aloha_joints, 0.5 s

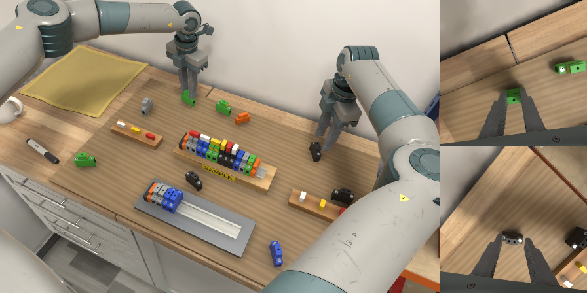R joints 91 26 -96 58 -87 85 -95, 780 -248 89, 1 0 -100, -79 -61 0, 44. L joints 92 21 -106 56 -80 79 24, 780 205 58, 0 0 -100, -17 -99 0, 25. Torso joints 730. Base. Camera 120 -258 748, 57 29 -77, 49 -87 4
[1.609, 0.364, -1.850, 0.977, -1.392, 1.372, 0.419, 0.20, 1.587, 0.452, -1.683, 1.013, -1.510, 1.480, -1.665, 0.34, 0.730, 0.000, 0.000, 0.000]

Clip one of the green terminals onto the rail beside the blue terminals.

[1.632, 0.366, -1.845, 0.989, -1.384, 1.396, 0.419, 0.12, 1.587, 0.453, -1.683, 1.015, -1.510, 1.480, -1.664, 0.34, 0.730, 0.000, 0.000, 0.000]
